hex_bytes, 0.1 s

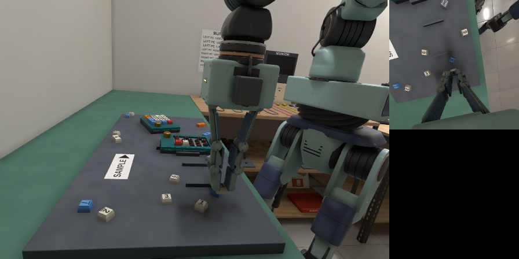R 65 176 330, 0 100 -1, 99 0 15, 12. Camera 253, 3 29 96, 100 -10 0

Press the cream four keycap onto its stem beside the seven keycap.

93D8227EE80280B5EFFFF
